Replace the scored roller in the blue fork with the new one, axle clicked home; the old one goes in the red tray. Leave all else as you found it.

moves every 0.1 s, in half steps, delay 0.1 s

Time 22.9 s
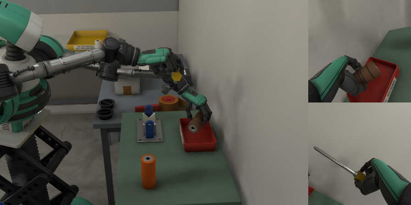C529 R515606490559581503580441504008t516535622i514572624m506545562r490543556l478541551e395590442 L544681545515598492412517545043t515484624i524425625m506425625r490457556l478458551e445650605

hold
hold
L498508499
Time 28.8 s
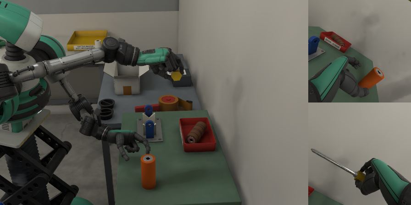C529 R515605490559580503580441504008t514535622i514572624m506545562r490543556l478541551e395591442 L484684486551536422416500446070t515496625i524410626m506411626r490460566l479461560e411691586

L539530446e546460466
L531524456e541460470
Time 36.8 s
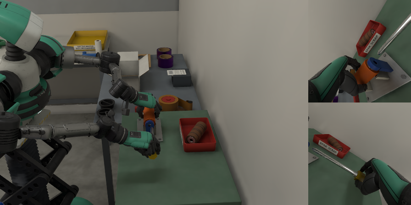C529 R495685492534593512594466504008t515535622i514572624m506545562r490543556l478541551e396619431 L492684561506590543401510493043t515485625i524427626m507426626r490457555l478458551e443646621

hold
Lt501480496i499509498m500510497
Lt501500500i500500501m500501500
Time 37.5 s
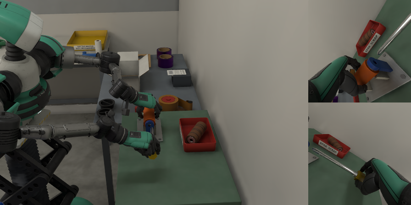C529 R495685492534593512594466504008t515535622i514572624m506545562r490543556l478541551e396619431 L492685561506590543401510493049t515487624i524424626m507423626r490457555l478458551e443646621

L499484502t500506499i500492499m500492499r500502504l500501503
L501466503t500509499i500489499m500489499r500501503e504480499
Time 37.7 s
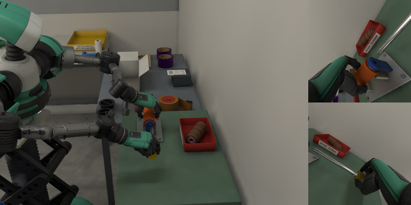C529 R495685492534593512594466504008t515535622i514572624m506545562r490543556l478541551e396619431 L492683561506590543401510493053t515489624i524422626m507421626r490458556l478458551e443646621

L507440509494498504500t500506500m500492499r500502507l501502506e503470510
L516420521486498510500r500501504l501501503e498466523
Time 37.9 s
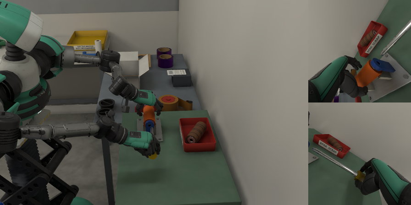C529 R495685492534593512594466504008t515535622i514572624m506545562r490543556l478541551e396619431 L493678562505591542401509492066t515495624i524414625m507413625r490459559l478460554e443643622

Rt506539478 L528422540470500519500t500500501m499499500e488474545
L542438555459500526500t500499500r500500502l501501503e481480559
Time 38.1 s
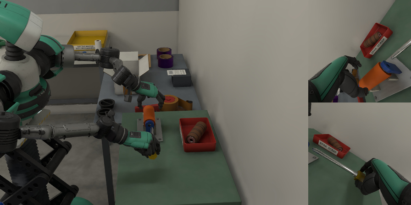C529 R495685491534593513594466504008t515535622i514572624m506545562r490543556l478541551e396619431 L495670565499594533400502491067t515495624i524413625m507413625r490459562l479460556e442640626

L545450563454498526500e478490556
L545454559457498525500r500500502e480492544
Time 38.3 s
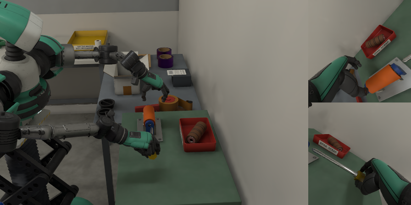C529 R495685492534593512594466504009t515535622i514572624m506545562r490543556l478541551e396619431 L499665571489598517401491491067t515494624i524412625m506412625r490459563l479461558e440639632

L533466544467500520500r500500502l500500502
R498498499 L520478528479500512500
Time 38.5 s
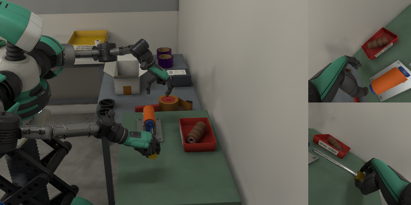C529 R495685492534593512594466504009t515535622i514572624m506545562r490543556l478541551e396619431 L503661575481598504402482493067t515494624i524412625m506412625r490460564l479461559e438638635

L509490512490500505500r500500502
L503496503
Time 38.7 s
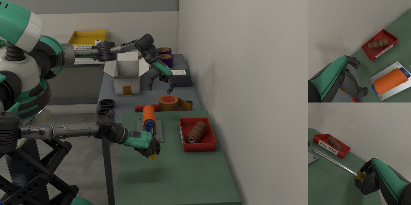C529 R495685492534593512594466504009t515535622i514572624m506545562r490543556l478541551e396619431 L504659577479598500402479494067t515494624i524412625m506412625r490459566l479461560e438638636

hold
hold
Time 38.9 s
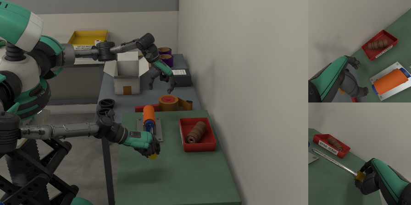C529 R495685492534593512594466504009t515535622i514572624m506545562r490543556l478541551e396619431 L504659577479598500402479494067t515494624i524412625m506412625r490460566l479461560e438638636

hold
R498500506500498500500
R496502511502498501500
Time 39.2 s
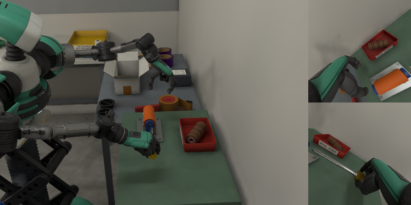C529 R495685492534593513594466504009t515535622i514572624m506545562r490543556l478541551e396619431 L504659577479598500402479494067t515494624i524412625m506412625r490460566l479461560e438638636

R495504513502496501500
R493502513
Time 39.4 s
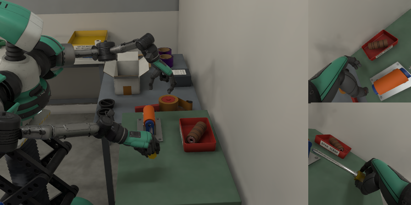C529 R494686493533593514594466505009t515535622i514572624m506545562r490543556l478541551e397619431 L504659577479598500402479494067t515494624i524412625m506412625r490460566l479461560e438638636

R495500507
R497498503503500499500
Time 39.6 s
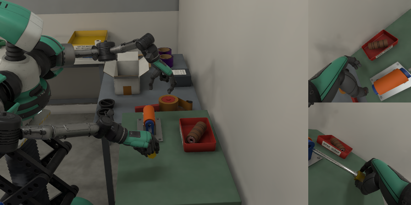C529 R494686494533593514594466506009t515535622i514572624m506545562r490543556l478541551e397620431 L504659577479598500402479494067t515494624i524412625m506412625r490460566l479461560e438638636

R500498500
hold
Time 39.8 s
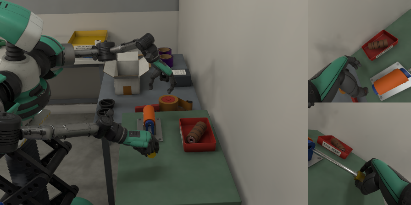C529 R494686494533593514594466505009t515535622i514572624m506545562r490543556l478541551e397620431 L504659577479598500402479494067t515494624i524412625m506412625r490460566l479461560e438638636

hold
hold
R499500502
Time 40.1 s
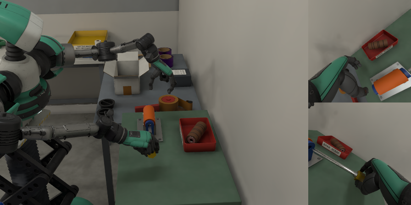C529 R494686494533593515594466505009t515535622i514572624m506545562r490543556l478541551e397620431 L504659577479598500402479494067t515494624i524412625m506412625r490460566l479461560e438638636

R497498508
R498496512
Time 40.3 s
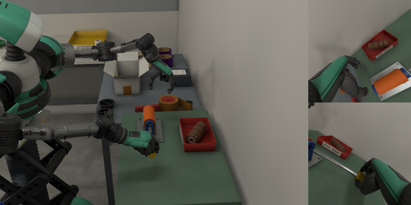C529 R494686495533593515594466505009t515535622i514572624m506545562r490543556l478541551e397620431 L504659577479598500402479494067t515494624i524412625m506412625r490460566l479461560e438638636

R498496512
R500498513
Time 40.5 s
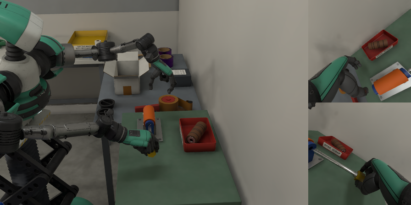C529 R494686496533593514594466505009t515535622i514572624m506545562r490543556l478541551e398620431 L504659577479598500402479494067t515494624i524412625m506412625r490460566l479461560e438638636

R500498513
R498498512500500500500
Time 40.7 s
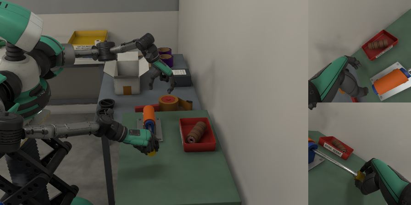C529 R494686498533593514594466505009t515535622i514572624m506545562r490543556l478541551e399620432 L504659577479598500402479494067t515494624i524412625m506412625r490460566l479461560e438638636

R498498512
R498498512
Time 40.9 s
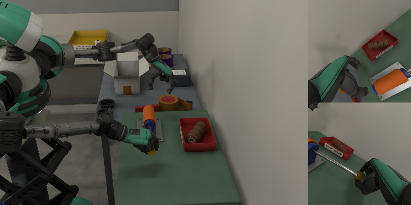C529 R493686499533593514594466505009t515535622i514572624m506545562r490543556l478541551e399620432 L504659577479598500402479494067t515494624i524412625m506412625r490460566l479461560e438638636

R499498508
R498498506
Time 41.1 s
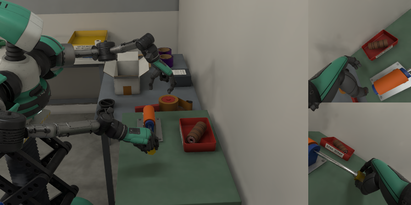C529 R493686500533593514594466505009t515535622i514572624m506545562r490543556l478541551e400620433 L504659577479598500402479494067t515494624i524412625m506412625r490460566l479461560e438638636

R499498502
hold
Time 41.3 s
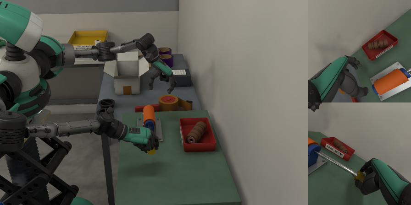C529 R493686500533593514594466505009t515535622i514572624m506545562r490543556l478541551e400620433 L504659577479598500402479494067t515494624i524412625m506412625r490460566l479461560e438638636

hold
R499498510
R498498523
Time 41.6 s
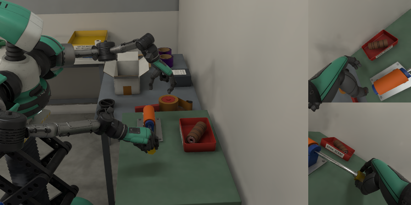C529 R493686500533593514594466505009t515535622i514572624m506545562r490543556l478541551e400620433 L504659577479598500402479494067t515494624i524412625m506412625r490460566l479461560e438638636

R497498537
R496498545e524494521
